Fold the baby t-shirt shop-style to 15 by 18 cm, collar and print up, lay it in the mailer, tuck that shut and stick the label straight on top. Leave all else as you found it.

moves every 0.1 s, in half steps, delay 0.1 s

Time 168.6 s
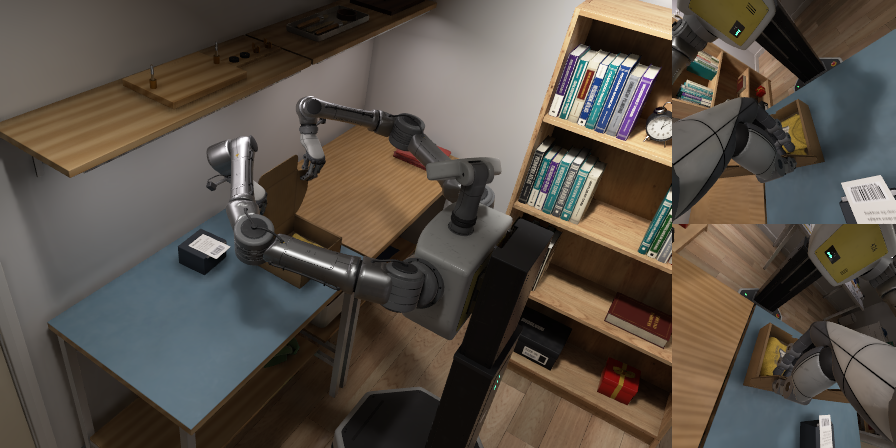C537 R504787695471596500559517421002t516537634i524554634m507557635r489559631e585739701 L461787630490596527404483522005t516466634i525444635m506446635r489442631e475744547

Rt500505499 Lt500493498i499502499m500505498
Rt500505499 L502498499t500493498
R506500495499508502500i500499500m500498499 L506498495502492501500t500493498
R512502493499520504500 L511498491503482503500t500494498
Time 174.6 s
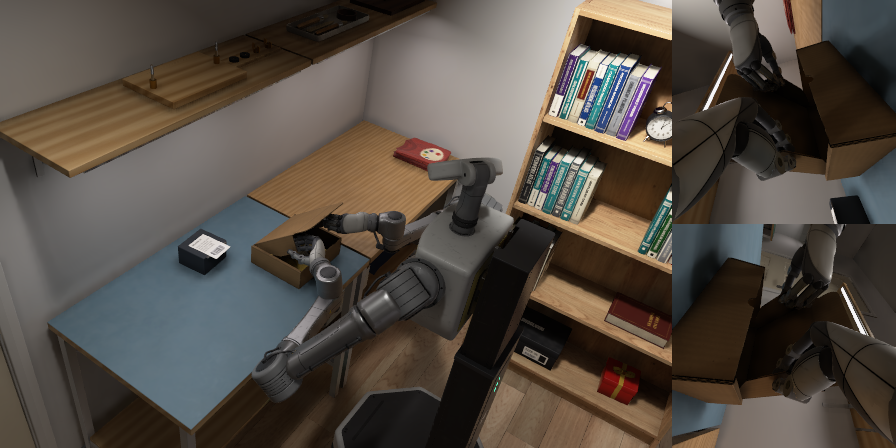C537 R523811662424529559435469431000t516538634i524553634m506555635r489558631e650810695 L498812623418529550455524414001t516465634i524447634m507447636r489443631e496814497

R506516495507500511500t500507498 L506518495507500511500t501493498
R504514495507500511500t500507498 L505518497507500511500t500494498
R504514495506500508500t500507498 L505516497506500508500t500494498
R503510497505500506500t500507498 L505512497505500506500t500494498
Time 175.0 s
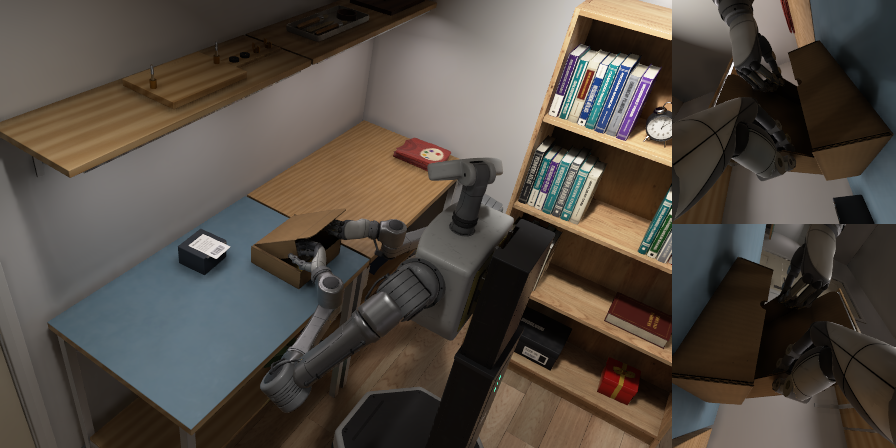C537 R524815661423520560437468429000t516537634i524553634m506555635r489558631e656819687 L499816622416519552453525415001t516465634i524447634m506447636r489443631e503820494

Rt500507498
R501500498t500507498
Rt500507498 Lt500493499
Rt500507498 Lt500493499
Rt500506498 Lt500493499
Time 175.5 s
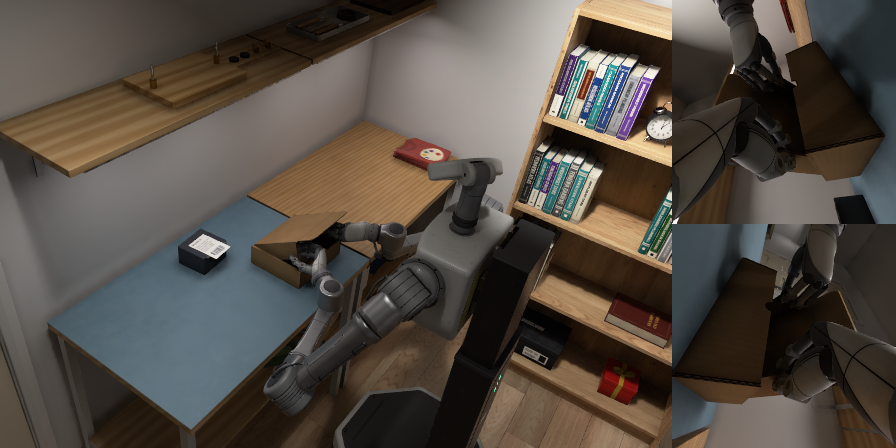C537 R524816661422518560437468429000t516538634i524553634m506555635r489558631e657820686 L499817622416518552453525415001t516465634i524447634m506447636r489443631e504821493

Rt500503499i500499500m500499499 Lt500493498
R502498499t500500501i500501500m500501500 Lt500493498
Rt500499500r500501500
R502498501
R502498501t500500499i500502500m500502500r500502500
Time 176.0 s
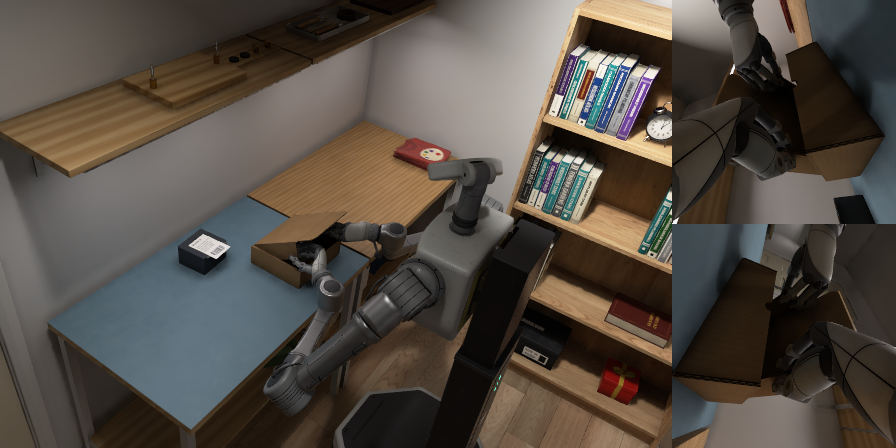C537 R525816661422518560437468429004t516534635i524553634m506556635r489558631e657820686 L500816622416518552453525415001t516464634i524447634m506447636r489443631e504821493

R502498501i500502500m500502500r500503500
R502498501t500497499i500507500m500506500r500506500
R504498501t499494499i501513501m500512500r500510500 Lt500494498
Rt499491499i501516501m500514500r500510500 Lt500494498
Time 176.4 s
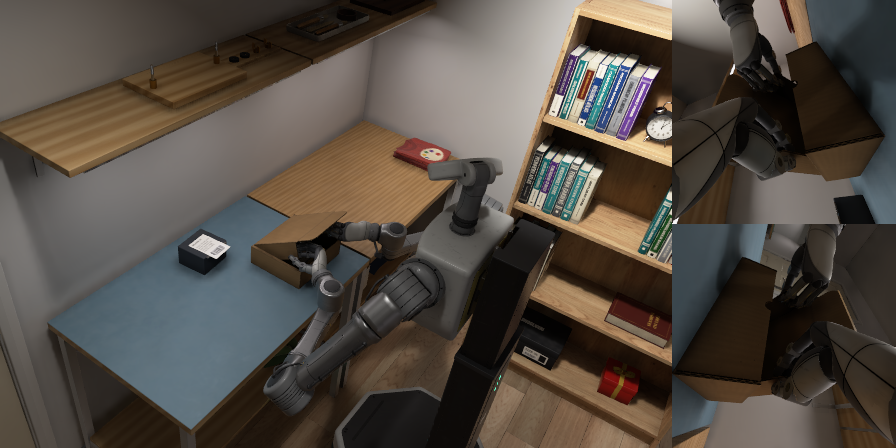C537 R525816662422518560437468429012t515531634i524558634m506560635r489563631e658819686 L499817622416518552453525415001t516464634i524447634m506447636r489443631e504821493

R502498501t498490499i500514501m500513500r500511500 Lt500494498
R509498497 Lt500493498
R524496490t500499500 Lt500493498
R532494484t501504501 Lt500493498
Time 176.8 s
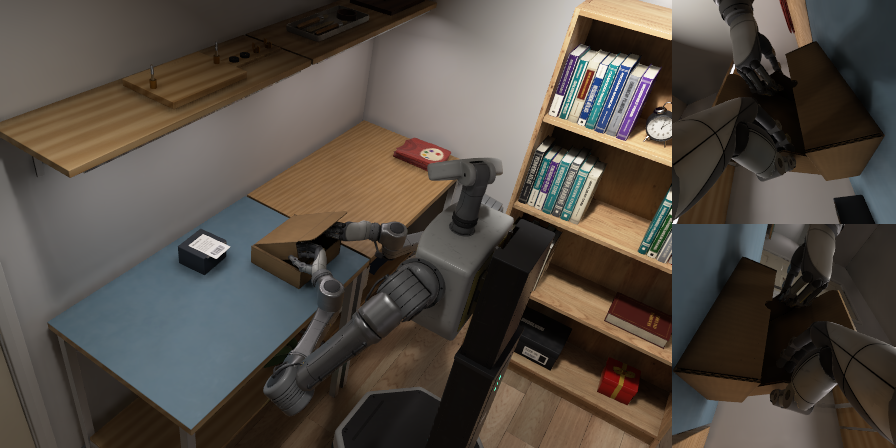C537 R526816662422518560437468429037t514521633i525573635m506574635r489574631e658819686 L499817622416518552453525415001t516465634i524447634m506447636r489443631e504821493

R534494483t501505501 Lt500493498
R534496483t501504500 Lt500493498
R532494484t500503500 Lt500493498
R532496484e524492497 Lt500493498
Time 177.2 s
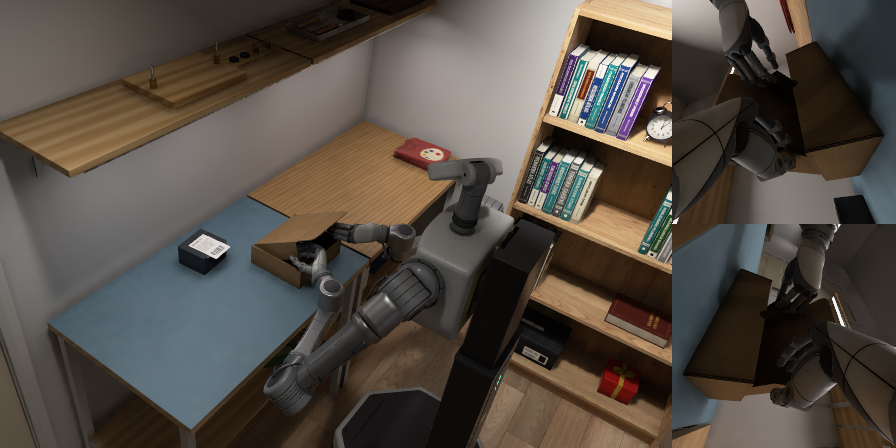C537 R533815658422518560437468429034t514525634i524574635m506575635r489575631e664819684 L500817622416518552453525415001t516465634i524447634m506447636r489443631e504821493

R532496484 Lt500493498
R534496485 Lt499494498m500505497
R534494485 Lt499494498
R525494487 Lt499493498
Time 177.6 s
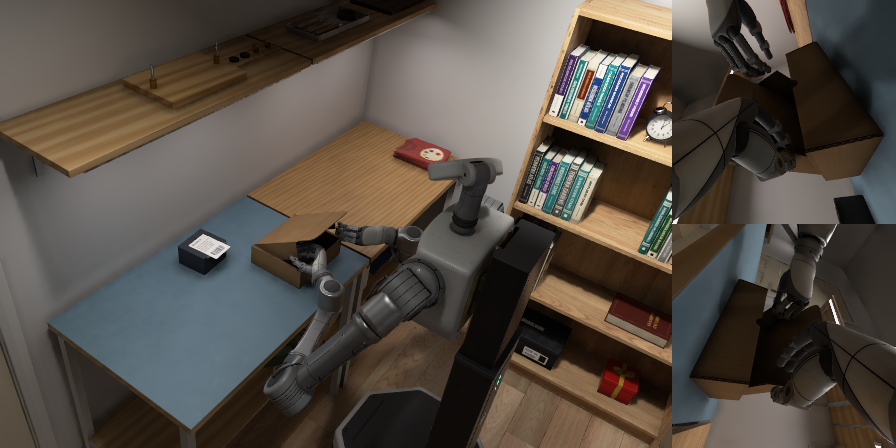C537 R539814655422518560437468429032t515527634i524574635m506575635r489575631e670817683 L500817622416518552453525415001t516465634i524447634m507447636r489443631e504821493

Lt500493498m499504498
Lt500493498
Lt500493499
Lt499493499
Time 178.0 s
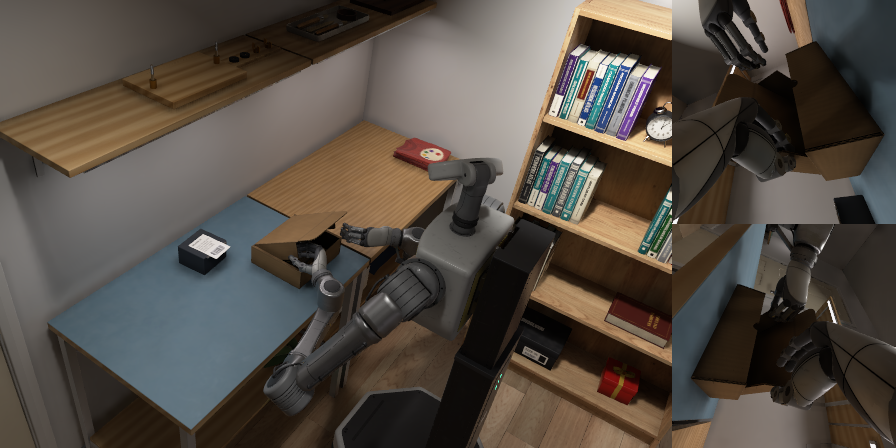C537 R542814654422518560437468429032t515527634i524574635m506575635r489575631e673817682 L499817622416518552453525415001t516465634i524447634m506447635r489443631e504821493

Lt499493498
Lt499493498
Lt499493498
Lt499493498
Lt499493498
R500500500 L498498499t499493498
R498500501 L498498501t499493498 B498500500
R495498503 L494498505t499493498 B496500500
R493498504 L492498506t499493498 B494500500
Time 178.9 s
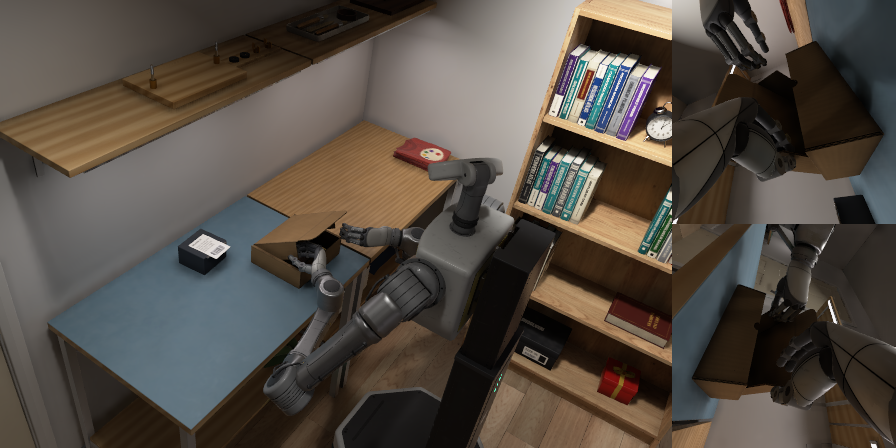C537 R542814654422518560437468429032t515527634i524574635m506575635r489575631e673817681 L499817622416518552453525415001t516465634i524447634m506447636r489443631e504821493

R489498507 L488498507t499493498 B492500500
R486498511 L485500508t499493498 B491500500
R485498510 L482498511t499493498 B489500500
R480498513 L480498513t499493498 B488500500
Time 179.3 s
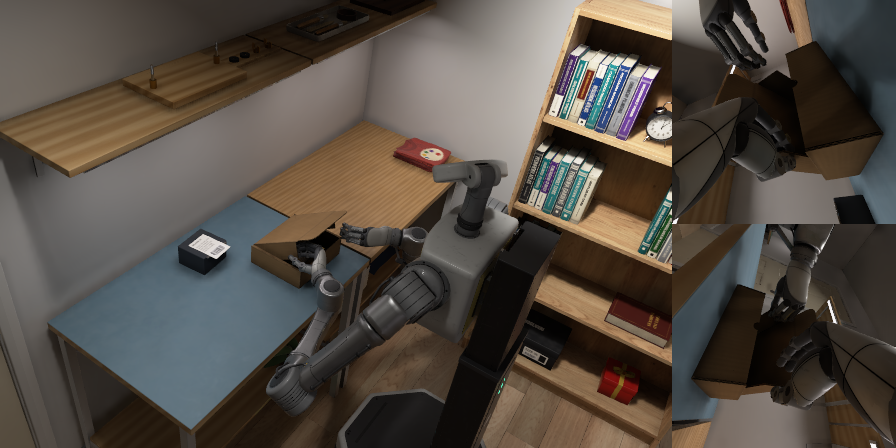C537 R542814654422518560437468429032t515527634i524574635m506575635r489575631e674817681 L499816622416518552453525415001t516465634i524447634m506447636r489443631e506820493

R477498514e477498514 L479500515t499493498 B486500500
R477498514e477498514 L479500515t499493498 B485500500
R477500514e478498512 L476498516t499493498 B485500500
R476498516 L475498515t499493498 B484500500
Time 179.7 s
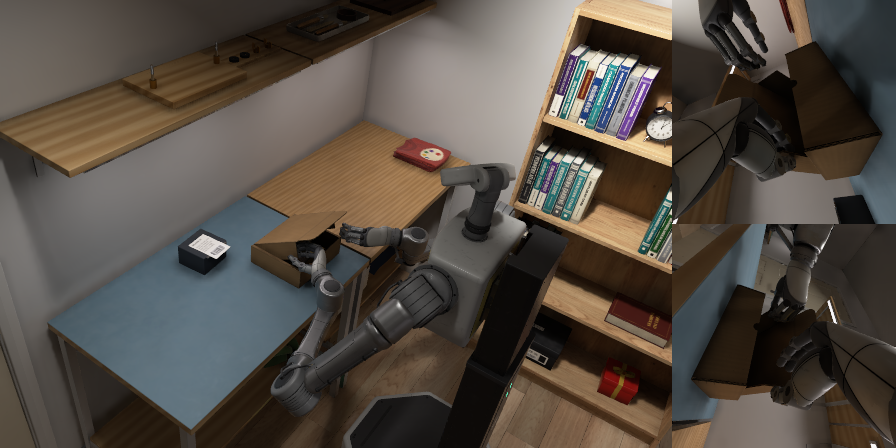C537 R542814654422518560437468429032t515527634i524574635m506575635r489575631e674817680 L499817622416518552453525415001t516465634i524447634m506447636r489443631e509820492

R474498517 L474498517t499493498e485490514 B484500500
R474498517 L474498517t499493498 B484500500
R474498517 L474498517t499493498 B484500500
R474500517 L475500515t499493498 B483500500
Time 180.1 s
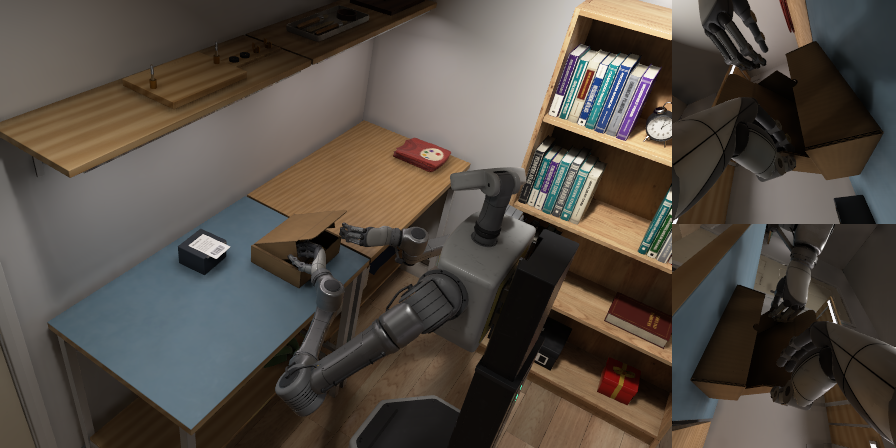C537 R542814654422518560437468429032t515527634i524574635m506575635r489575631e675817678 L499816623416518552453525415002t516465634i524447634m506447636r489443631e512818491

R476498516 L475498515t499493498 B484500500
R477498514 L476498516t499493498 B485500500
R479498515 L479498515t499493498 B486500499
R480498513 L480500513t498493498 B487500499
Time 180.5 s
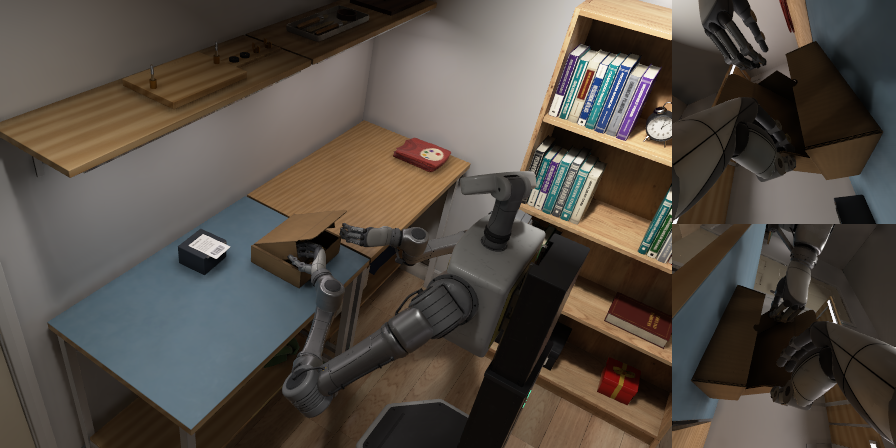C537 R542814654422518560437468429032t515527634i524574635m506575635r489575631e676817675 L499817623416518552453525415002t516465634i524447634m506447636r489443631e517817490

R485498510 L482498511t498493498 B489500500
R485498510 L485498510t498493498 B491500500
R487498509 L488498507t498493498 B492500500
R490498505 L490498505t498493498 B493500500
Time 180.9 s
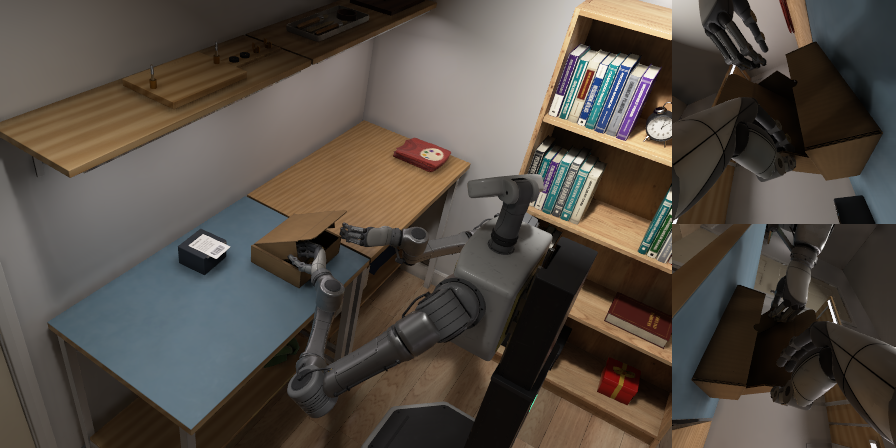C537 R542814655422518560437468429032t515527634i524574635m506575635r489575631e677817673 L499817623416518552453525416002t516465634i524447634m506447636r489443631e520817490

R495498503 L495498503t498493498 B495500500
R498498499 L498498501t498493498
L500500500t498493498
Lt498493498
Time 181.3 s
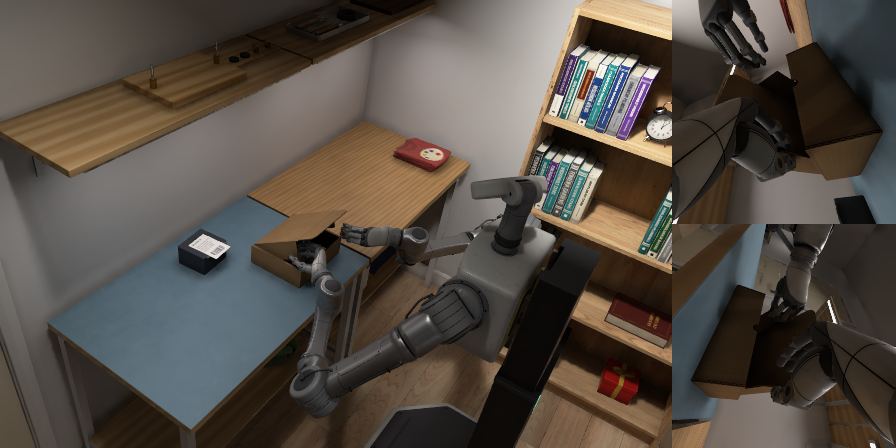C537 R542814654422518560437468429032t515527634i524574635m506575635r489575631e677817672 L499816623416518552453525415002t516465634i524447634m506447636r489443631e521817490

Lt498493498
Lt498493498
Lt498493498
Lt498493498
Lt498493498
Lt498493498
Lt498493498
Lt498493498
R502498499t500499500i500502500m500501500r500501500 Lt498493498
R519492508497496489500 Lt498493498
R540484520494492477500 Lt498493498
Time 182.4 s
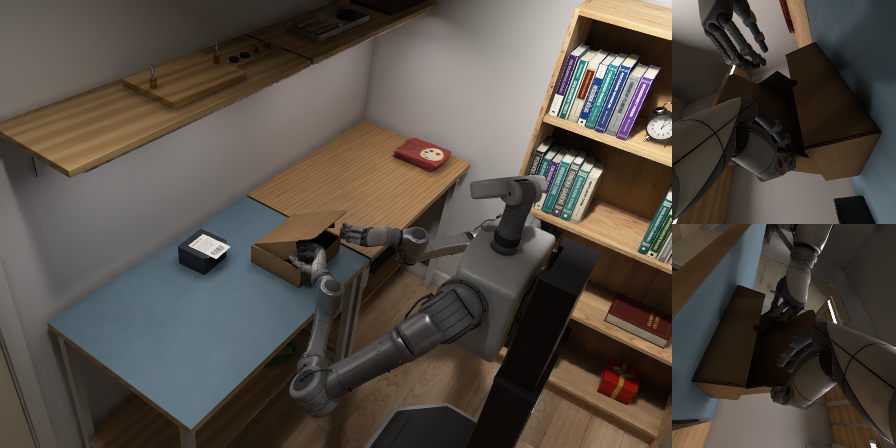C537 R542814654422518560437468429032t515527634i524575635m506575635r489576631e678817672 L499817623416518552453525415002t516465634i524447634m506447636r489443631e521817490

R550476527494490471500t500498500i500501500m500501500r500501500 Lt498493498
R549474525493488469500 Lt498493498
R541472523493488469500t500498500i500502500m500502500r500502500 Lt498493498
R534470518493490469500i500501500 Lt498493498
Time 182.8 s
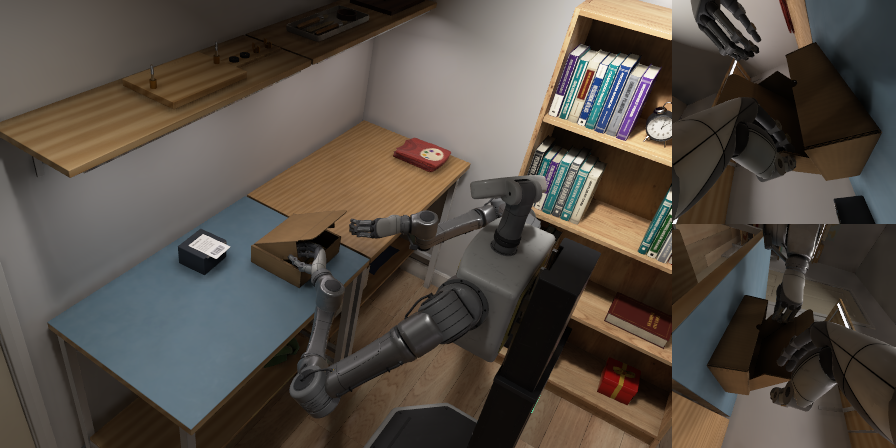C537 R552811659424536554437477426036t514525634i525577635m506577635r489577631e684793686 L499817623416518552453525415002t516465634i524447634m506447636r489443631e521817490

R523468513493490467500t500498500i500502500m500502500r500502500 Lt498493498
R514466510491490468500t500499500 Lt498493498
R507460506483500474500t500498500i500502500m500502500r500502500 Lt498493498
R501454504474514482500t500499500m500501500 Lt497493498
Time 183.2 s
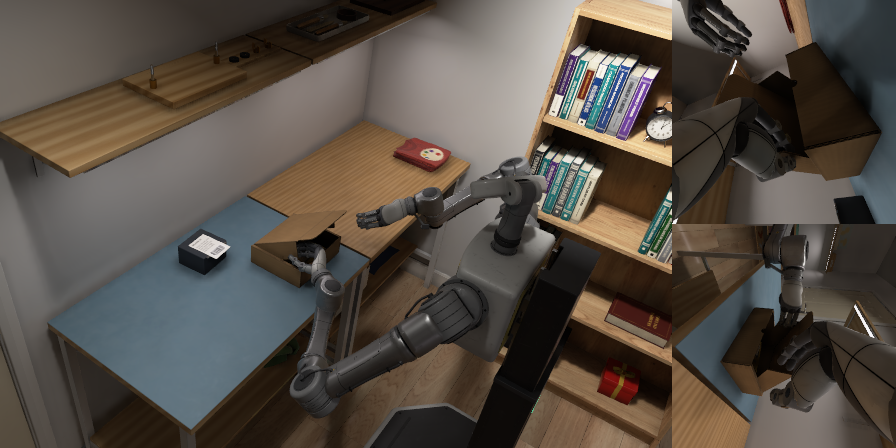C537 R557804663432558545439487422039t514523634i525579635m506579635r489579631e684757694 L499817623416518552453525415002t516465634i524447634m506447636r489443631e521817490

R494448500471522485500t500498500i500502500m500502500r500502500 Lt497493498
R489442501470522487500i500501500m500501500 Lt497493498
R485438500470522487500t500498500i500502500m500502500r500502500 Lt497493498
R485436502470522487500i500501500m500501500r500501500 Lt497493498
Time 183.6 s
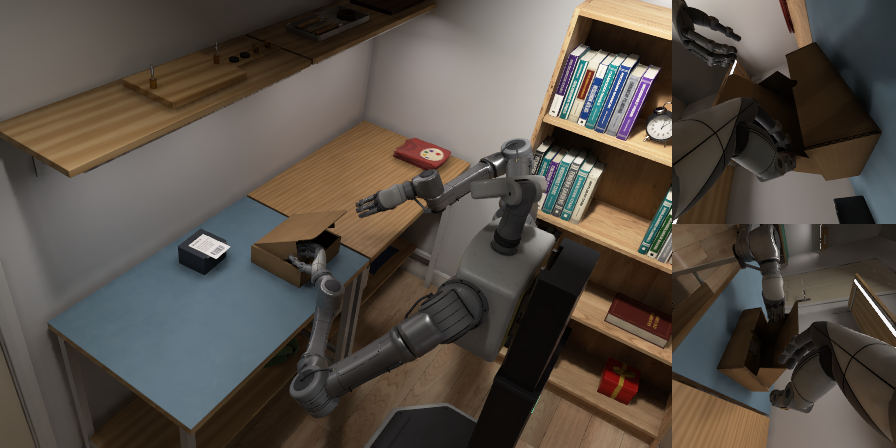C537 R556796663443572540428481434043t514521634i525581635m506581635r489581631e681748695 L499817623416518552453525415002t516465634i524447634m506447636r489443631e521817490

R483440501470522487500t500498500i500502500m500501500r500502500 Lt497493498
R482446503470522487500i500501500r500501500 Lt497493498
R480458503470522487500t500498500i500501500m500502500r500502500 Lt497493498
R480470503470524487500i500501500 Lt497493498
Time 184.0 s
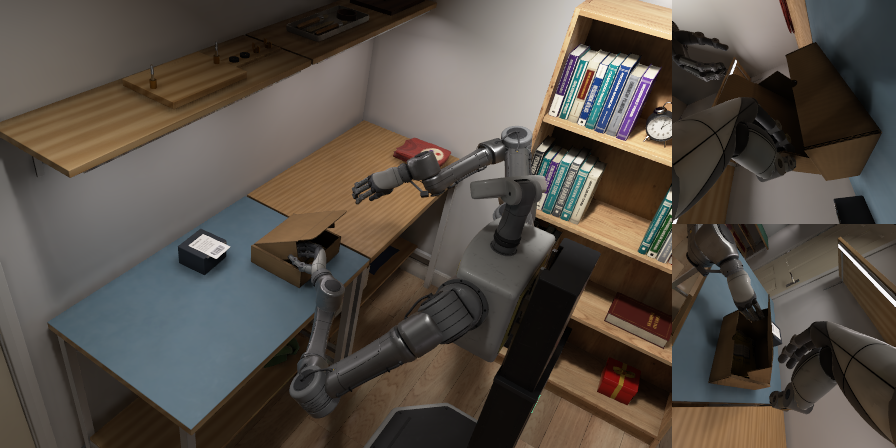C537 R553783664459586529415475454046t513519634i525582635m506582635r489583631e675736695 L499817623416518552453525415002t516465634i524447634m506447636r489443631e521817490

R475484499475526493500e461492505 Lt497493498
R467492492480530496500 Lt497493498
R455498483484532497500 Lt497493498
R446500471486532498500 Lt497493498
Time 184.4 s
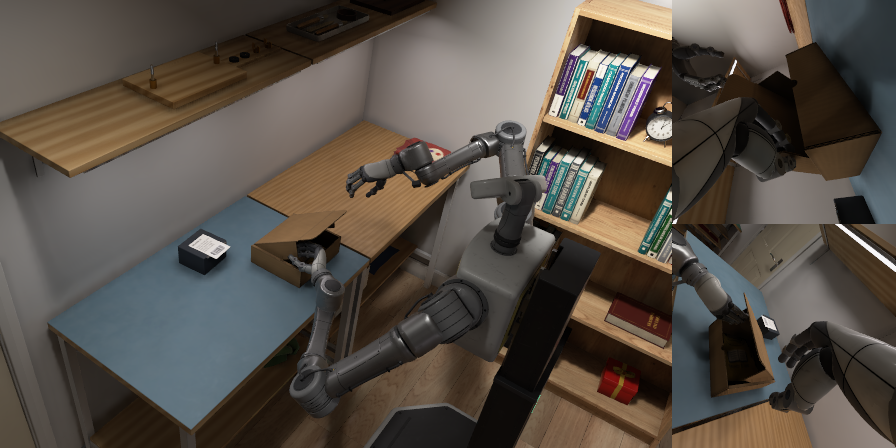C537 R548780664468592521407474473048t513518634i525583635m506584635r489584631e668735696 L499817623416518552453525415002t516465634i524447634m506447636r489443631e521817490

R436500462488532499500 Lt497493498
R431500459488534499500 Lt497493498
R428500454486534498500e380518489 Lt497493498
R431500452486532498500e381512479 Lt497493498
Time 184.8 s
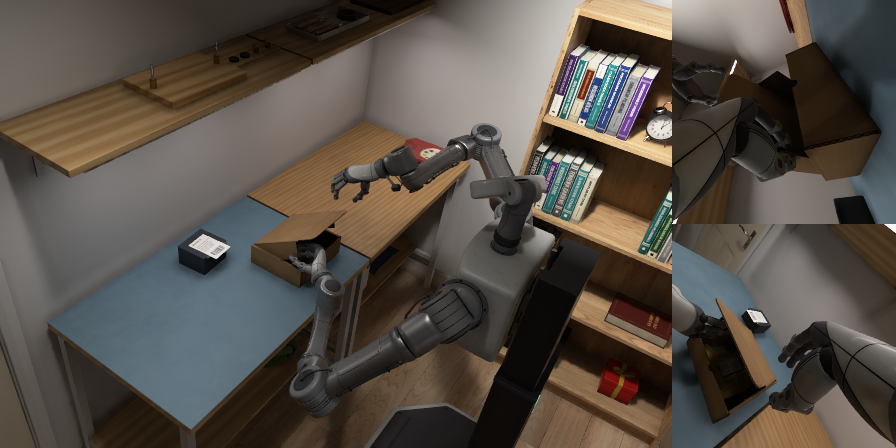C537 R535781657475595518403475499049t513518634i525583635m506584635r489584631e647740697 L499817623416518552453525415002t516465634i524447634m506447636r489443631e521817490

R435500453487532500500e392512476 Lt497493498
R442502458487532500500 Lt497493498
R454502465486532498500 Lt497493498
R468502474486532498500 Lt497493498
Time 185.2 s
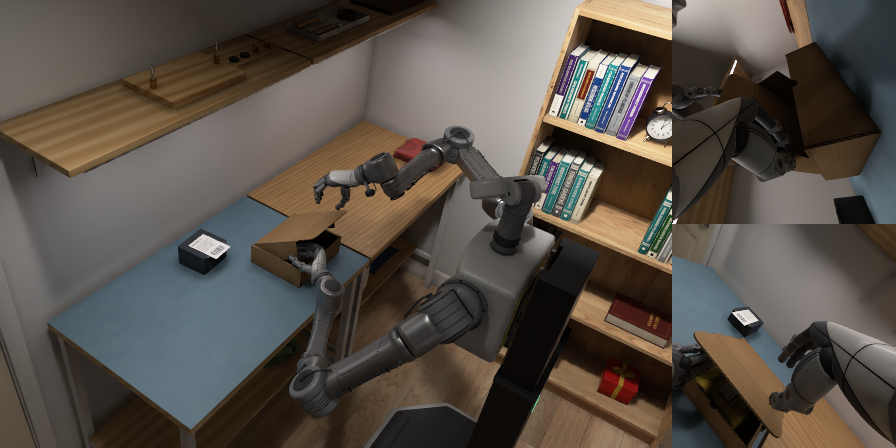C537 R521782647480597513406478525049t513518634i525583635m506584635r489584631e625742692 L499817623416518552453525415002t516465634i524447634m506447636r489443631e521817490

R481504480492526500500 Lt497493498
R490506485496516501500 Lt497493498
R493510488498510499500 Lt497493498
R495514490500508500500 Lt497493498
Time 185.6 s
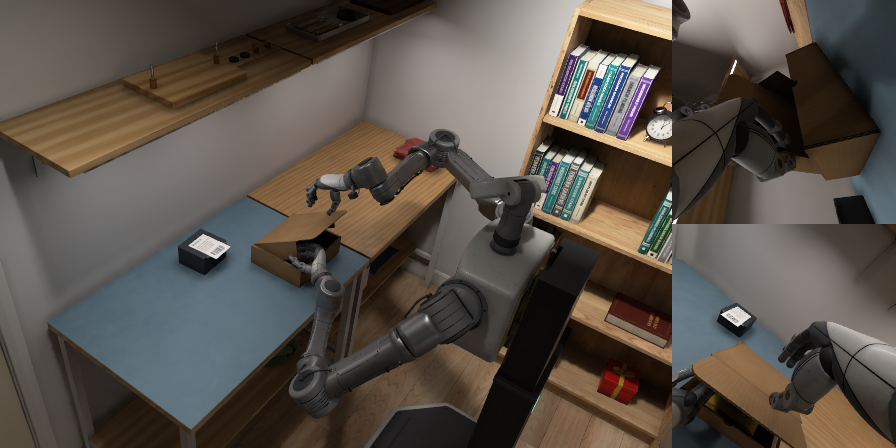C537 R516783642484598508413482545049t513518634i525583635m506584635r489584631e613744687 L499817623416518552453525415002t516465634i524447634m506447636r489443632e521817490

R497518491500508500500 Lt497493498
R498520493500508500500 Lt497493498
R500522494501510498500 Lt497493498
R499522496500510500500 Lt497493498
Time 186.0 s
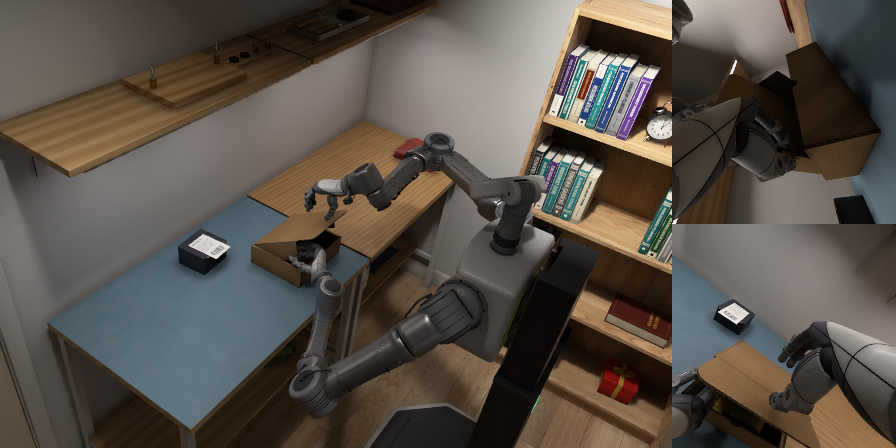C537 R515787641485598509416482550049t513518634i525583635m506584635r489584631e609747685 L499817623416518552453525415002t516466634i524447634m506447636r489443632e521817490

R501514498500506500500 Lt497493498
R502506499 Lt497493498
R502500499 Lt497493498
Lt497493498
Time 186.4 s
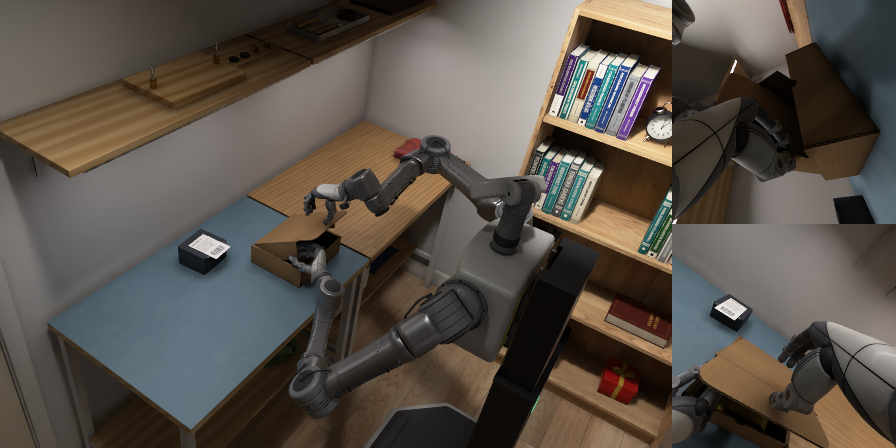C537 R515790640486598510417483554048t513519634i525583635m506584635r489584631e608748684 L499817623416518552453525415002t516466634i524447634m506447636r489443632e521817490

Lt497493498
Lt498494499m500504498
Rt500499500 Lt499497499m500502499r500501500
Lt500500499m500499500r500499500
Rt500498500 Lt500501500i500499500
Li500498500m500499500r500499500
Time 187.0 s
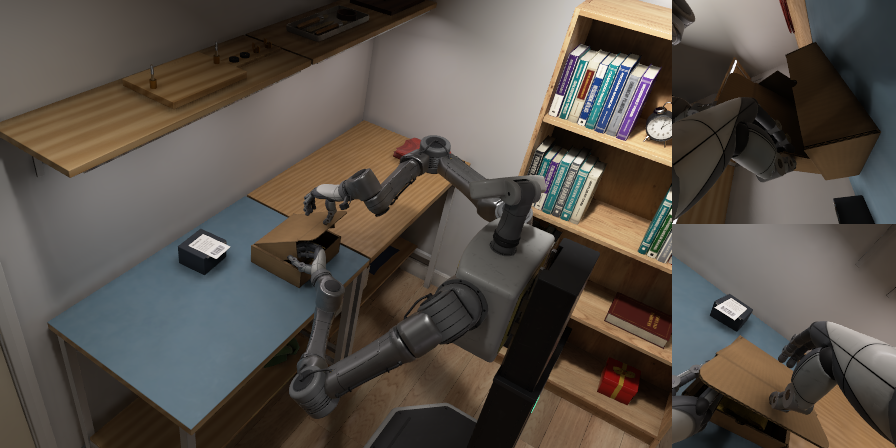C537 R515790640486598510417483554048t513519634i525583635m506584635r489584631e608748684 L499817623416518552453525415004t516467634i524447634m506447636r489442632e521817490

Lt500501500m500498500r500498500
Lt500501500i500497500m500497500r500497500
Lt499505500i500492501m500493500r500493500
Rt500498501 Lt499507500i501486502m500487500r500488500
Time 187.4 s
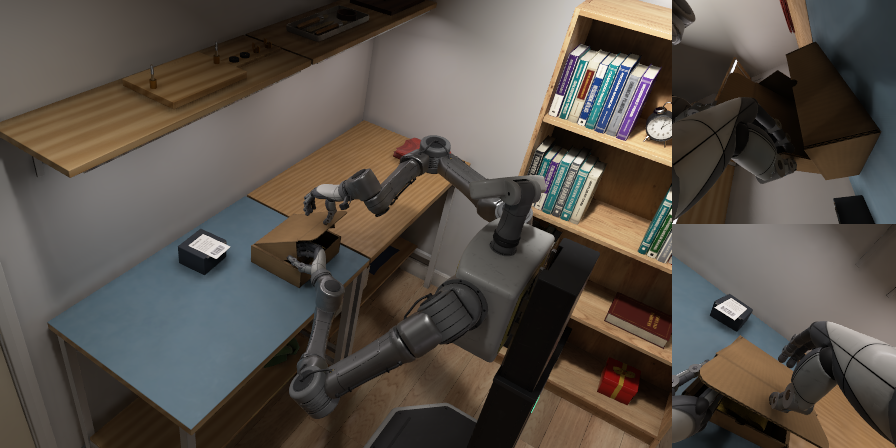C537 R515790640486598510417483554048t513519634i525583635m506584635r489584631e608748684 L499817623416518552453526416009t515469634i524445634m506444636r489439632e521817490

Lt499509500i501483502m500484500r500488500
Lt499506500m500486500r500490500
Lt500502500i500493500
Lt500499500i500497500
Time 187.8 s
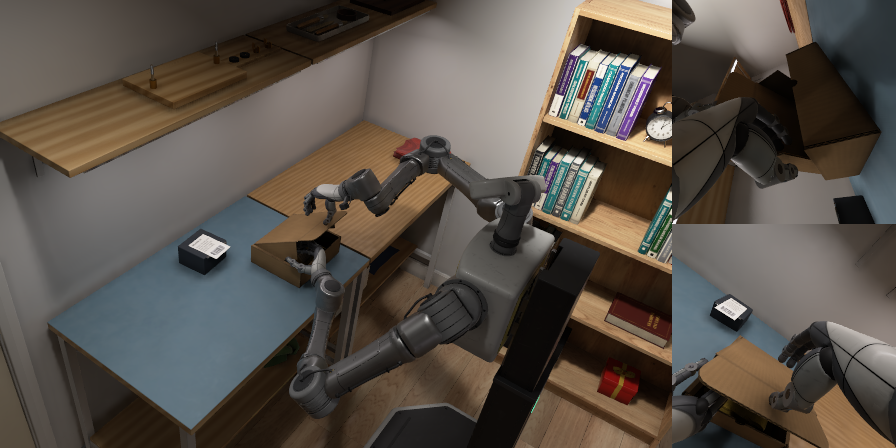C537 R515790640486598510417483554049t513518635i525583635m506584635r489584631e608748684 L499817623416518552453526416033t514477634i525428636m506428635r489427632e521817490

Lt500497500
Rt500498500
Lt500497500
Rt500498499
L501498498
hold
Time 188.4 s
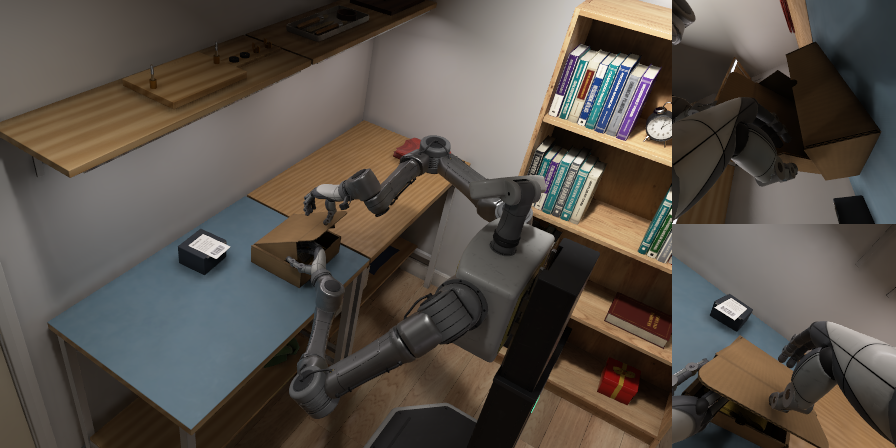C537 R515790640486598510417483554049t513518634i525583635m506584635r489584631e608748684 L499817623416518552453526416033t515474634i524425636m506425635r489424632e521817490

Rt500499500
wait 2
Rt500500501 L503498497
L516496488
L532496478
L539496474
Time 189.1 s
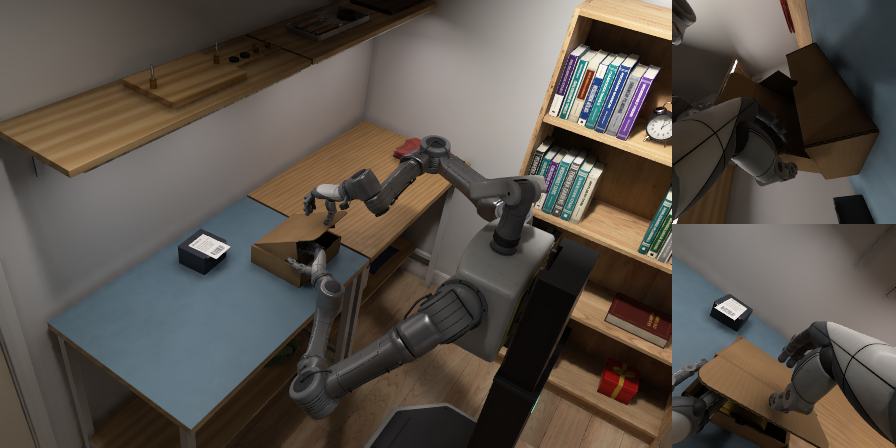C537 R515790640486598510417483554049t513518634i525583635m506584635r489584631e608748684 L500817621416518552453526416032t515474634i524425636m506425635r489424632e521817488

L540494472
Rt500500499 L535494473
L531494474
L526494474e501496482
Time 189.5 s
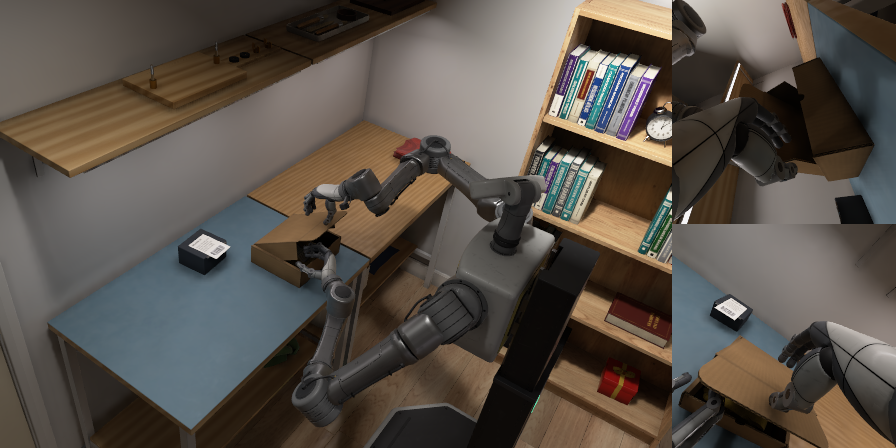C537 R515790640486598510417483554049t513518634i525583635m506584635r489584631e608748684 L508816616416518552453526416032t515474634i524425636m506425635r489424632e523818484

L521494473
L514492475
L507492477i500499500
L499490477501502490500t500501500m500499500r500499500
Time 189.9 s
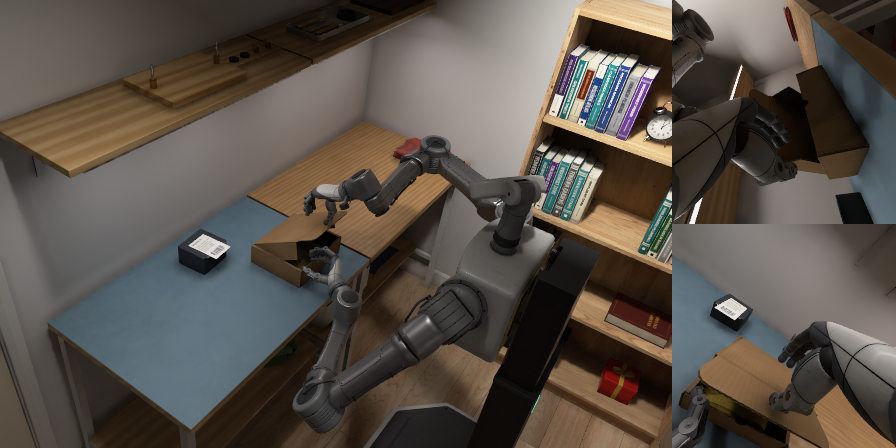C537 R515790640486598510417483554049t513518634i525583635m506584635r489584631e608748684 L512815610417518552453526416032t515474634i524425636m506425635r489424632e524817478

L493488475503504476500
L490484472505504470500t500502500i500498500m500498500r500498500
L489484467505504468500t500501500i500499500m500499500r500500499
L487484467506504466500t500503500i500497500m500497500r500497500
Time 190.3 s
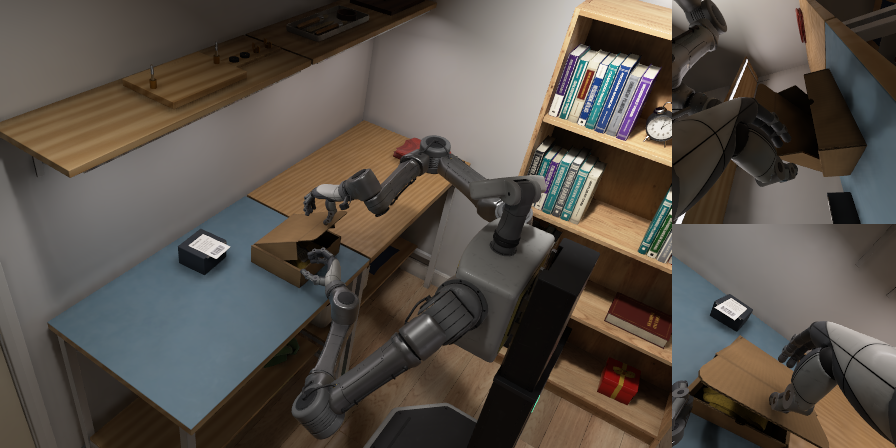C537 R515790640485598510417483554049t513518634i525583635m506584635r489584631e608748684 L511813605421528554455534417035t514475634i525424636m506424635r489423632e523814473

L485484466506504466500t500501500i501500500m500499500r500499500
L484484468505504468500t500503500i500497500m500497500r500497500
L485484473505504468500t500501500i500500499m500500499r499500500
L485486479505504468500t500503500i500497500m500497500r500497500
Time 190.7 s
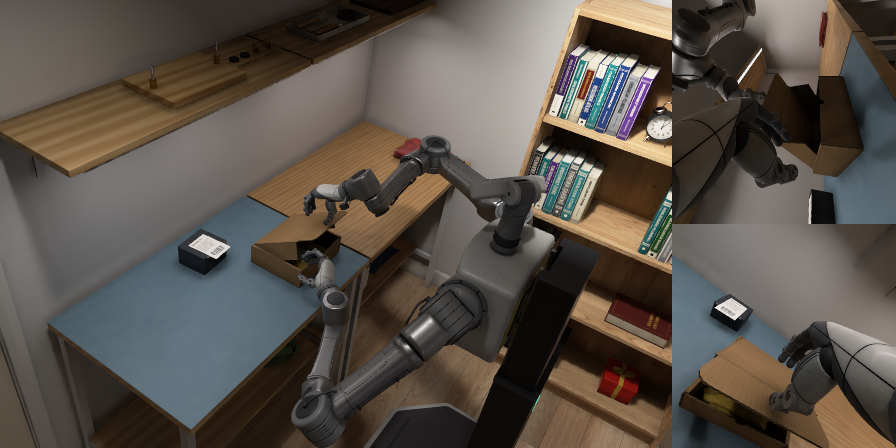C537 R515790640485598510417482554049t513518634i525583635m506584635r489584631e608748684 L508811598432545558463547420039t514477634i525422636m506422636r489421631e523808463

L488488486505504468500t500501500i500499500m500499500r500499500
L488490492505504468500t499503499i500496500m500496500r500496500
L488494497505504468500t500501500i500499500m500499500r500499500
L487494500505504468500t499504500i500496500m500497500r500496500
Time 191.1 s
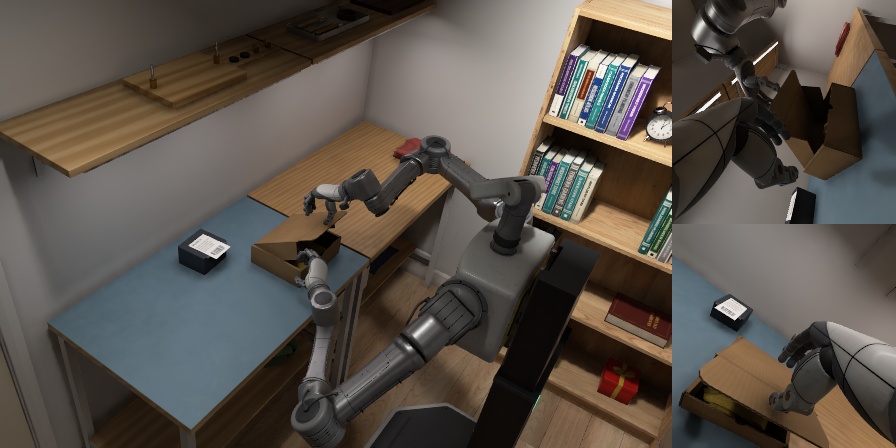C537 R515790640486598510417482554049t513518634i525583635m506584635r489584631e608748684 L505809595446557562473558423043t514479634i525420635m506419635r489419631e523803458

L485494502505504468500t500501500i500499500m500499500r500499500
L480492503506504466500t499504500i500496500m500496500r500496500
L479494502506504466500t500501500i500499500m500499500r500499500
L478496504505504468500t499504500i500496500m500496500r500496500
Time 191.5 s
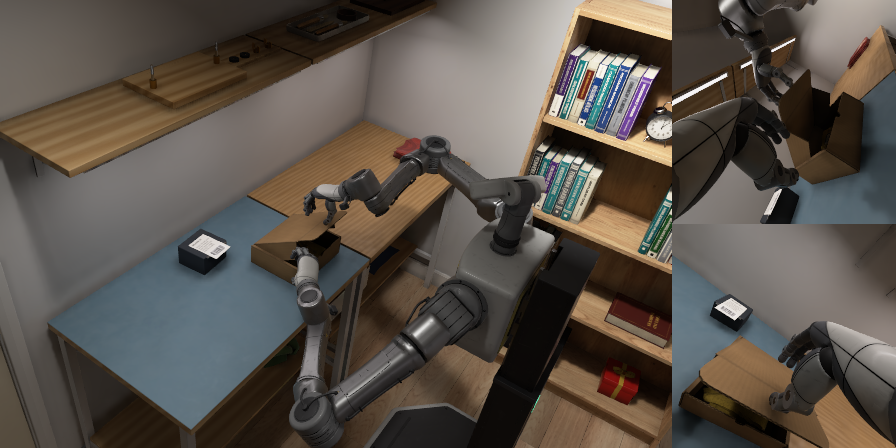C537 R515790640486598510417482554049t513518634i525583635m506584635r489584631e608748684 L502808595466566567488567427051t513483634i525416635m507416635r489415631e521800457

L475496505505504468500t500501500i500499500m500499500r500499500
L475496505505504468500t499504500i500496500m500496500r500496500
L475496505505504468500t500501500i500499500m500499500r500499500
L475496505504504466500t499504500i500496500m500496500r500496500
